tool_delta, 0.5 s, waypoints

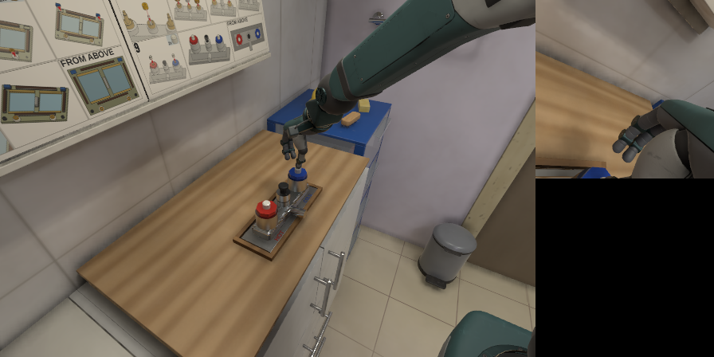R 60 385 585, -1 100 2, -40 -2 92, 27, tips 15 26 124, 24 68 125, 6 68 125. Base. Camera 553, -1 61 80, 100 2 0

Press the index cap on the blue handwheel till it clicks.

R501495483499500500499t500499500i500501500m500500500 B500500500
